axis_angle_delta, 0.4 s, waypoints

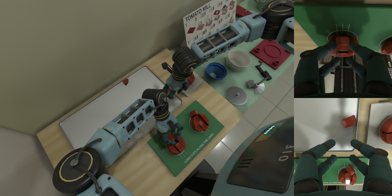R 405 -99 949, 0 0 -100, -1 -100 0, 29, tips 19 -22 132, 19 23 131, -19 22 131, -19 -22 131. L 257 40 915, -60 0 -80, 1 -100 0, 20, tips 18 17 131, 19 -19 131, -19 -13 130, -19 14 130. Base. Camera 247 207 1554, 31 -29 -90, -64 -76 2

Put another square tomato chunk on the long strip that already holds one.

right position: 0.0 0.0 0.0; gripper: 2.8; thumb: 0.0 0.0 0.0; index: 0.0 0.0 0.0; middle: 0.0 0.0 0.0; ring: 0.0 0.0 0.0
left position: 0.0 0.0 0.0; rotation: -0.69 0.07 0.72 0.7; gripper: 1.8; thumb: 0.0 0.1 0.0; index: 0.0 0.1 0.0; middle: 0.0 0.0 0.0; ring: 0.0 0.0 0.0
base: 0.0 0.0 0.0
